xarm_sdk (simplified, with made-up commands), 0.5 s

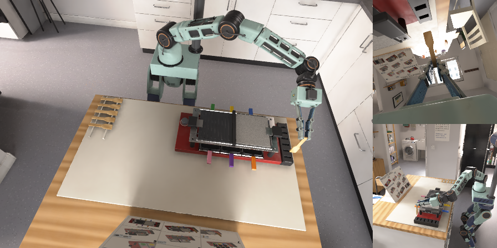R 543 611 207, 91 0 -42, 0 100 -1, 13. Base. Camera 1040 194 892, -57 -4 -82, -13 99 4
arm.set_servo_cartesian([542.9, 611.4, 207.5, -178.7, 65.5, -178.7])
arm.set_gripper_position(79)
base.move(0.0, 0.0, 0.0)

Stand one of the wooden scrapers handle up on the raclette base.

arm.set_servo_cartesian([543.0, 609.6, 170.0, -178.8, 65.0, -178.8])
arm.set_gripper_position(40)
